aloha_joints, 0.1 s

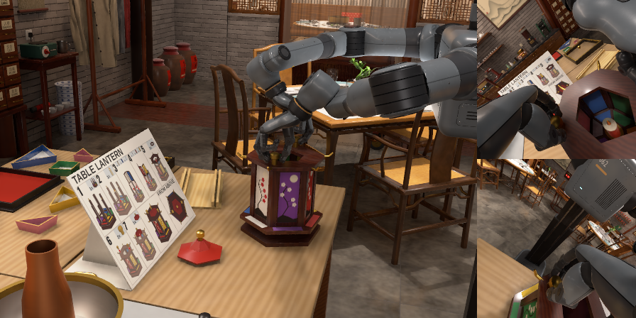R joints 82 32 -75 79 123 -100 -110, 495 -18 259, -1 0 -100, -100 10 1, 21, tips 16 28 124, 25 65 125, 6 66 125, -13 40 67. L joints 62 76 -80 133 37 -67 87, 522 151 252, -1 0 -100, -100 -2 1, 22, tips 17 -27 123, 25 -65 125, 6 -66 124, -13 -40 66. Torso joints 788. Base. Camera 287 1460 712, 23 -91 -33, -97 -26 3
[1.084, 1.319, -1.392, 2.326, 0.642, -1.174, 1.526, 0.23, 0.017, -0.027, 0.123, 0.025, -0.065, 0.125, 0.006, -0.066, 0.124, -0.013, -0.040, 0.066, 1.433, 0.567, -1.306, 1.386, 2.142, -1.742, -1.919, 0.22, 0.016, 0.028, 0.124, 0.025, 0.065, 0.125, 0.006, 0.066, 0.125, -0.013, 0.040, 0.067, 0.788, 0.000, 0.000, 0.000]

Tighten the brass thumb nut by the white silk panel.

[1.081, 1.383, -1.389, 2.321, 0.704, -0.985, 1.296, 0.15, 0.018, -0.035, 0.121, 0.025, -0.062, 0.124, 0.006, -0.063, 0.123, -0.013, -0.040, 0.066, 1.403, 0.637, -1.284, 1.449, 2.165, -1.631, -1.745, 0.04, 0.018, 0.047, 0.118, 0.024, 0.056, 0.122, 0.006, 0.058, 0.121, -0.013, 0.040, 0.064, 0.788, 0.000, 0.000, 0.000]
